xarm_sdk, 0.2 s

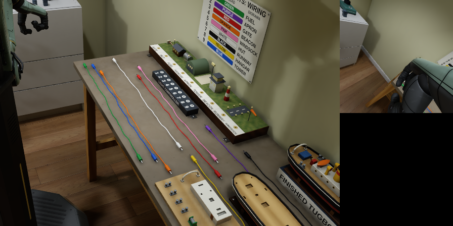R 477 76 174, 0 0 -100, 82 -58 0, 9, tips 22 36 129, 24 77 131, 8 52 90, -14 49 80. Base. Camera -887 -626 916, 80 6 -60, 15 -98 10
arm.set_servo_cartesian([477.5, 76.0, 173.7, 180.0, -0.1, 54.9])
arm.set_gripper_position(68)
arm.move_thumb(22.3, 36.2, 129.0)
arm.move_index(23.9, 76.7, 130.7)
arm.move_middle(8.0, 52.3, 89.9)
arm.move_ring(-13.6, 48.7, 80.0)
base.move(0.0, 0.0, 0.0)

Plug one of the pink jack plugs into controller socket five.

arm.set_servo_cartesian([477.5, 75.8, 173.7, 180.0, -0.1, 54.9])
arm.set_gripper_position(67)
arm.move_thumb(22.4, 36.4, 129.0)
arm.move_index(23.7, 76.9, 130.7)
arm.move_middle(8.1, 52.0, 89.8)
arm.move_ring(-13.6, 48.7, 80.1)
base.move(12.8, -0.6, -5.9)
